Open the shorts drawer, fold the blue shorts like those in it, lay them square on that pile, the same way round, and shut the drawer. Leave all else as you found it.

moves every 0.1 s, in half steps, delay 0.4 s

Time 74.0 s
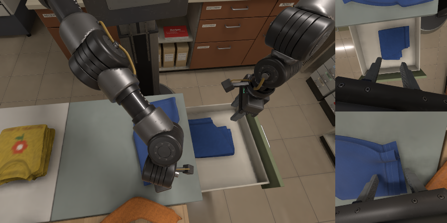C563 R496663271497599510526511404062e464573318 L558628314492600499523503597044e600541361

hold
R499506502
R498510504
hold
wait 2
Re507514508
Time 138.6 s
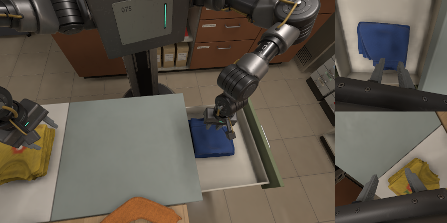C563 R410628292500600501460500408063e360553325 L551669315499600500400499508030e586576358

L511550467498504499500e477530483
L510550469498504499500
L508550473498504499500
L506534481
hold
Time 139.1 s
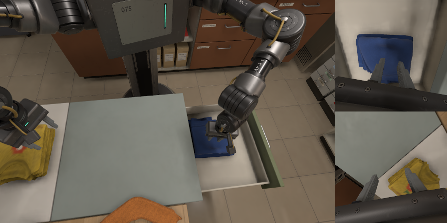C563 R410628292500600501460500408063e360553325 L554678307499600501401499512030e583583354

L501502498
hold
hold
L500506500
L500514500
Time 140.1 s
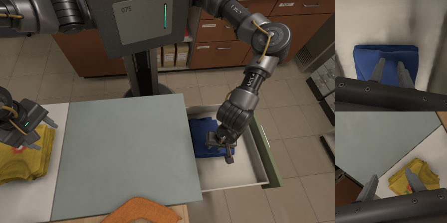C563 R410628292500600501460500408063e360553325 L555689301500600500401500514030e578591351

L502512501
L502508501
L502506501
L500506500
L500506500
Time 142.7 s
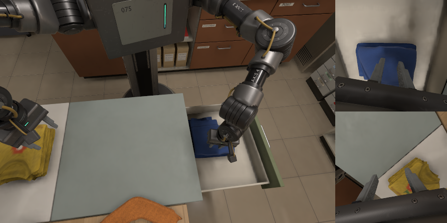C563 R410628292500600501460500408063e360553325 L557680302498600500401498512030e583584354

L557458533502490505500
L555464529499490506500
L556472528498490508500
L558474527497490510500
L563476527496490512500
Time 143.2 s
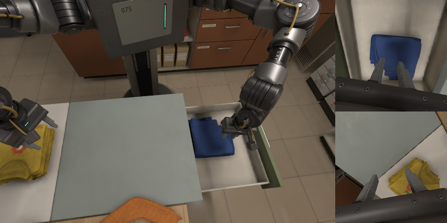C563 R410628292500600501460500408063e360553325 L568667309496600499400496504030e595575364

L564478528496490512500
L566480529494490511500e547494557
L569482528494490511500e542494557
L572486527494490511500
L570492526497490510500
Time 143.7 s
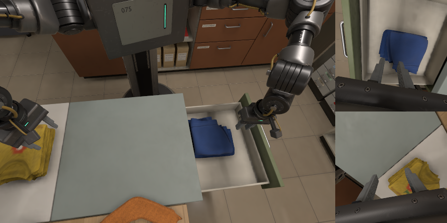C563 R410628292500600501460500408063e360553325 L582660316488599496401488496030e607573377

L547496518
L523500508
L504500502500500500500
hold
hold
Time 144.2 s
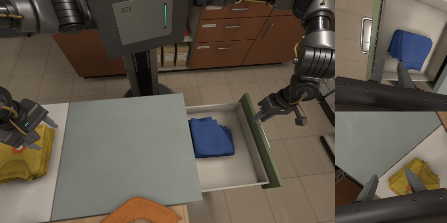C563 R410628292500600501460500408063e360553325 L596657322481598492403480490030e615573387

L529502502495498509500
L554506504490496519500
L571514507487496525500
L567518507487496525500
L560524503487496525500
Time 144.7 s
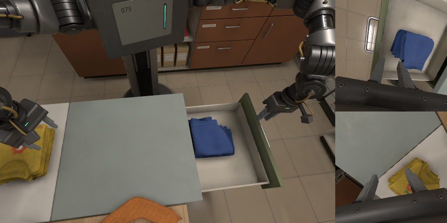C563 R410628292500600501460500408063e360553325 L599657323480598491403479489030e616573389

L554526502487496525500
L542530502487496525500
L538534502487496525500
L529538502489496524500
L522542498489496524500
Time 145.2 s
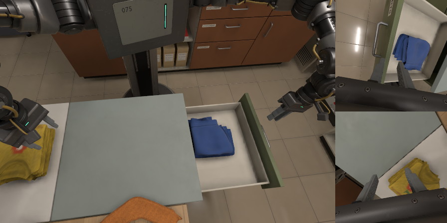C563 R410628292500600500460500408063e360553325 L614661324462590481409459489030e622582396

L515550490492496523500
L512560486492494523500
L510570481492496523500e475574457
L508572481493496521500e470580459
L505550487495498513500e476558469
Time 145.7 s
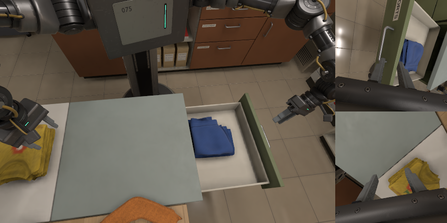C563 R410628292500600500460500408063e360553325 L621669324446579472419441491030e622594395

Le487530486
hold
hold
hold
L491508495
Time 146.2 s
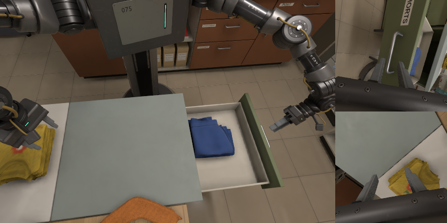C563 R411628292500600501460500408063e360553325 L623683320435569467430429492030e617607387

L484516491
L476522489
L478522490
L479522489
L479522489
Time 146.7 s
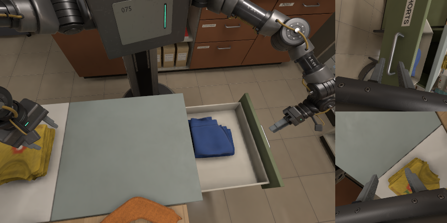C563 R410628292500600501460500408063e360553325 L623683320435568466430429492030e617608387

L479522489
L479522489
L486514492
hold
hold
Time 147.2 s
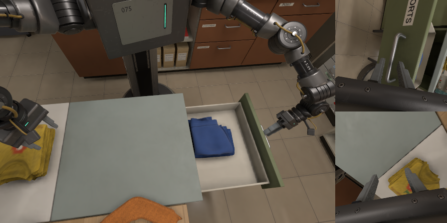C563 R410628292500600501460500408063e360553325 L617689317435568466430429492030e615612385

hold
hold
L500500500500500500470
hold
hold
hold
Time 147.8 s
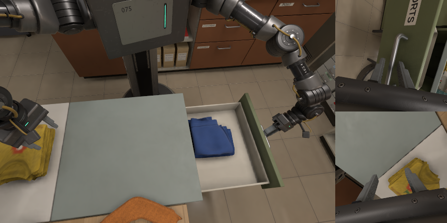C563 R410628292500600501460500408063e360553325 L615691316435568466430429492030e615613385

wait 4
L497500501
L495500502
L488500501
L480500498
L473500499
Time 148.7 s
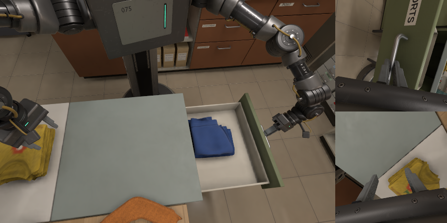C563 R410628292500600501460500408063e360553325 L615691316435568466430429492010e614613385

L467500498
L463500496
L459500496
L452500497
L447500497
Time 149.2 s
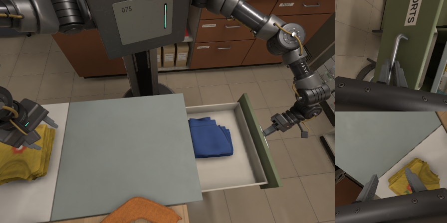C563 R410628292500600501460500408063e360553325 L613691315436569466430430491010e616613386

L444500495
L442500494
L442500494
L442500494
L444500495
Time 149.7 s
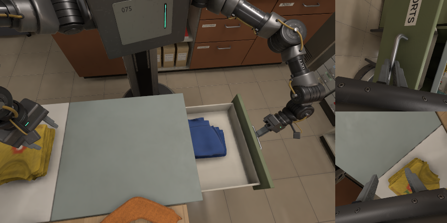C563 R411628292500600501460500408063e360553325 L604691314436569466429430491010e618613391

L444500495
L444500495
L444500495
L444500495
L444500495
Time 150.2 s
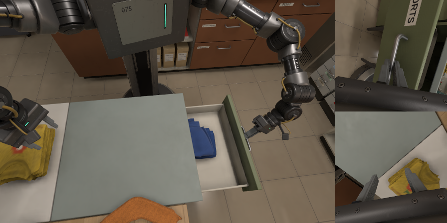C563 R410628292500600501460500408063e360553325 L590691313436569466429430491010e620616395

L444500495
L444500495
L444500495
L442500494
L442500494
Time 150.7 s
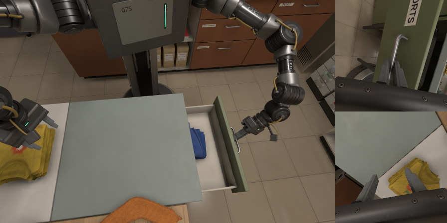C563 R410628292500600501460500408063e360553325 L578691311436569466429430491010e619618395

L444500495
L444500495
L444500495
L444500495
L444500495
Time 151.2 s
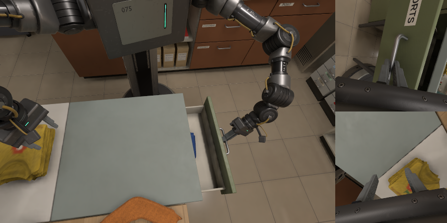C563 R410628292500600501460500408063e360553325 L566691310436569465430430491010e618620393

L444500495
L444500495
L448500495
L453500495
L459500496
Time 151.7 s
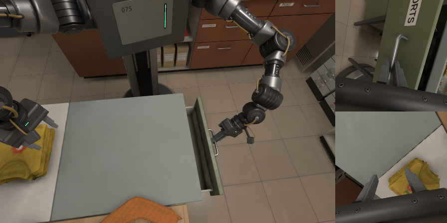C563 R410628292500600501460500408063e360553325 L553691308436569465429430491010e614624390

L465500497
L471500498
L476500498
L483500498
hold
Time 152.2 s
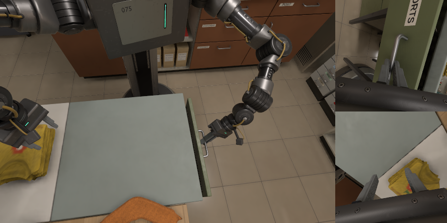C563 R410628292500600501460500408063e360553325 L542691307436569465430430491010e611626386

L496500500
hold
hold
L496500500
L491500500
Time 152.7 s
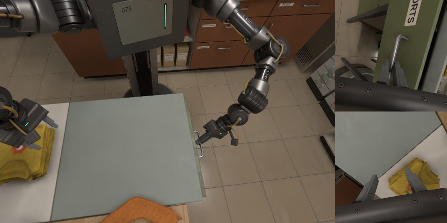C563 R410628292500600501460500408063e360553325 L538691307436568465430430491010e610627385

L489500499
L487500500
L487500500
L485500499
L487500500
L487500500
L488500498
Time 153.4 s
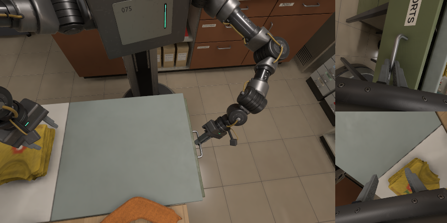C563 R410628292500600501460500408063e360553325 L537691307436568466430429491010e609627384

L488500498
L488500498
L488500498
L487500500
L487500500
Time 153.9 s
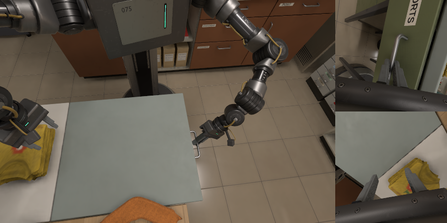C563 R410628292500600501460500408063e360553325 L534691306436568466430429491010e608628383

L487500500
L487500500
L488500498
L488500498
L487500500
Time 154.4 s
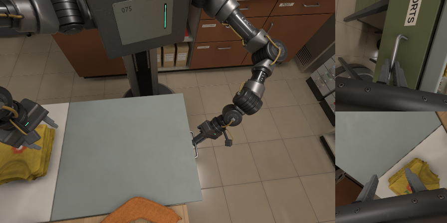C563 R410628292500600501460500408063e360553325 L532691306436568466430429491010e607629382

L483500498
L498500499
hold
hold
hold
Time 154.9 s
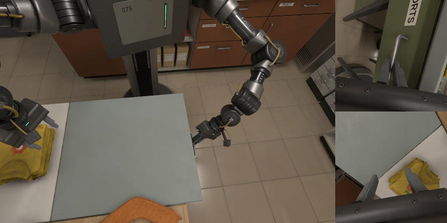C563 R411628292500600501460500408063e360553325 L531691306436569466430430491010e607629382

hold
hold
L500500500500500500500
hold
hold
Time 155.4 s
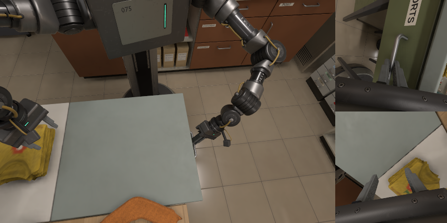C563 R410628292500600501460500408063e360553325 L531691306436569466430430491010e607629382

hold
hold
hold
hold
hold
L500500500500500500520
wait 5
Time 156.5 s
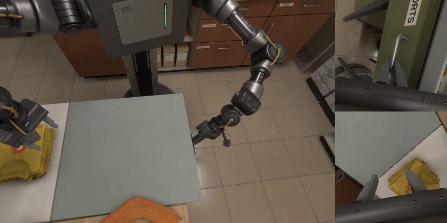C563 R410628292500600501460500408063e360553325 L530691306436569466430429491015e607629382

L512486507
L525474513499502502500
L533462518
L533466518
L523474512500500500500
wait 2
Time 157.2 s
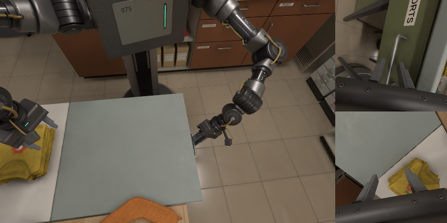C563 R410628292500600501460500408063e360553325 L532689307435568466430429491030e608628383

hold
hold
L519482510503502495540
L538462518507504492540
L551444523508506489540
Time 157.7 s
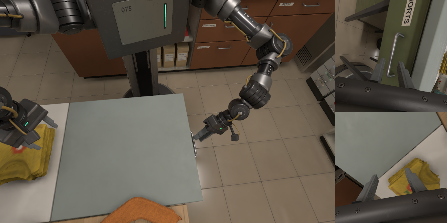C563 R410628292500600501460500408063e360553325 L537684309435568466430429492030e612625387

L550444525508506489540
L547440523509506487540
L542440523509506487540
L540438522510506482530e510430494
L539438521510506481500
L537434520511506479500
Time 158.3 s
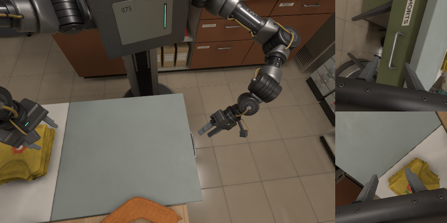C563 R410628292500600501460500408063e360553325 L545676313438573471426434491065e616617388

L533432518511506479500
L531430519510506478500e491420486
L527434517510504478500e491412488
L518454512508504486500e490436490
L508480507504502493500e492470493
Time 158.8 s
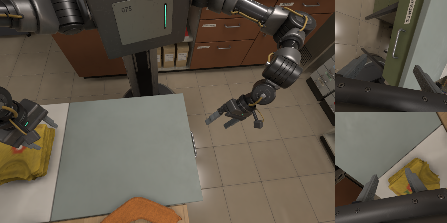C563 R410628292500600501460500408063e360553325 L555660319449584480416447490110e618598387

hold
hold
hold
hold
hold
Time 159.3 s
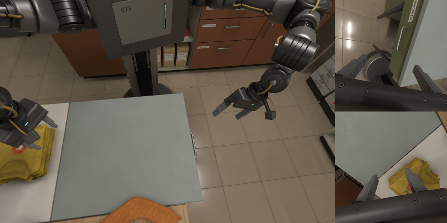C563 R410628292500600500460500408063e360553325 L560649322459590486410458490110e617587386

hold
hold
L500500500
hold
hold
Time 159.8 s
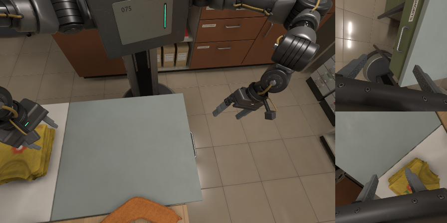C563 R410628292500600501460500408063e360553325 L560649322459590486410458490110e616586385

hold
hold
hold
hold
hold
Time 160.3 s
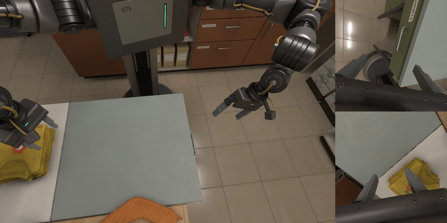C563 R410628292500600501460500408063e360553325 L560649322459590486410458490110e616587385

hold
hold
hold
hold
hold
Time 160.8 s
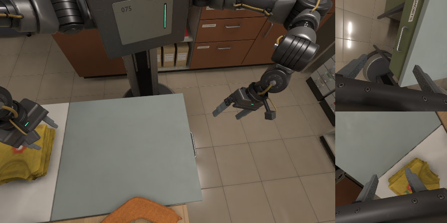C563 R410628292500600501460500408063e360553325 L560649322459590486410458490110e616587385

done
